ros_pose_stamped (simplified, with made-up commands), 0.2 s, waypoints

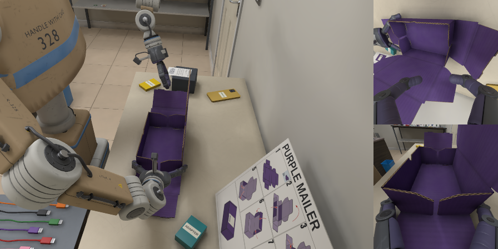R 387 -135 31, 2 88 -47, 100 -2 0, 126, tips 0 -84 141, 0 86 140. L 396 95 187, 37 -40 -84, 2 91 -42, 49, tips 0 33 131, 0 -33 131. Base. Camera 450 -689 702, 2 75 -66, 100 2 6
right_pose: {position: {x: 0.3866, y: -0.1354, z: 0.0309}, orientation: {x: -0.613, y: -0.599, z: -0.369, w: 0.359}}
right_gripper: {position: 0.1261}
right_thumb: {thumb_x: 0.0000, thumb_y: -0.0840, thumb_z: 0.1406}
right_index: {index_x: 0.0000, index_y: 0.0859, index_z: 0.1397}
left_pose: {position: {x: 0.3964, y: 0.0949, z: 0.1866}, orientation: {x: -0.034, y: 0.958, z: -0.215, w: 0.187}}
left_gripper: {position: 0.0495}
left_thumb: {thumb_x: 0.0000, thumb_y: 0.0332, thumb_z: 0.1310}
left_index: {index_x: 0.0000, index_y: -0.0329, index_z: 0.1313}
base: {forward: 0.0000, left: 0.0000, turn_left: 0.000}

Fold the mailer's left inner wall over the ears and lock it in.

right_pose: {position: {x: 0.3865, y: -0.1347, z: 0.0310}, orientation: {x: -0.611, y: -0.603, z: -0.373, w: 0.353}}
right_thumb: {thumb_x: 0.0000, thumb_y: -0.0796, thumb_z: 0.1429}
right_index: {index_x: 0.0000, index_y: 0.0790, index_z: 0.1431}
left_pose: {position: {x: 0.3986, y: 0.1910, z: 0.1755}, orientation: {x: -0.061, y: 0.918, z: -0.345, w: 0.186}}
left_gripper: {position: 0.0497}
left_thumb: {thumb_x: 0.0000, thumb_y: 0.0331, thumb_z: 0.1314}
left_index: {index_x: 0.0000, index_y: -0.0321, index_z: 0.1324}
base: {forward: 0.0003, left: -0.0006, turn_left: 0.000}
